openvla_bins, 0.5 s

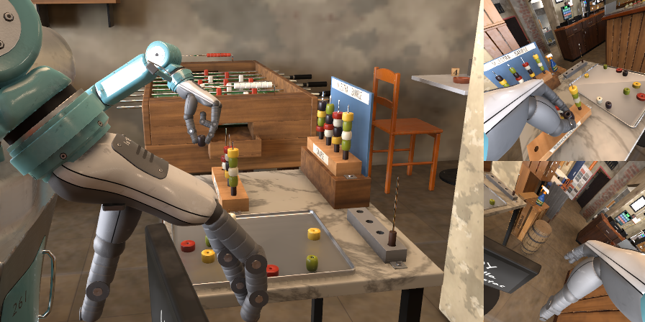R -54 107 370, 1 95 31, 100 -4 9, 96, tips 15 -12 123, 21 106 124, 4 106 125. L -90 -53 1120, -3 100 -7, -99 -3 12, 6, tips 15 -31 124, 16 -59 125, 6 -45 63. Base. Camera 447, -1 -95 -31

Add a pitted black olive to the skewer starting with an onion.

128 128 128 128 128 128 255 128 128 128 128 128 128 128 128 128 167 81 171 128 95 118 0 128 128 128 128 128 128 128 128 128 128 128 128
